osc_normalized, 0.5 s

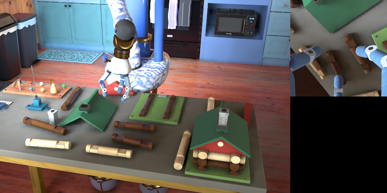R 603 99 162, 10 -14 -98, -45 88 -17, 68, tips 0 -42 147, 37 21 147, -37 21 147. Base. Camera 1694 444 710, -88 -19 -44, -21 98 0

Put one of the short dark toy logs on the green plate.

[0.439, 0.443, -0.324, 0.402, -0.175, -0.148, 0.04, 0.000, 0.000, 0.000, 0.000, 0.000, 0.000, 0.000, 0.000, 0.000, 0.000, 0.000, 0.000]
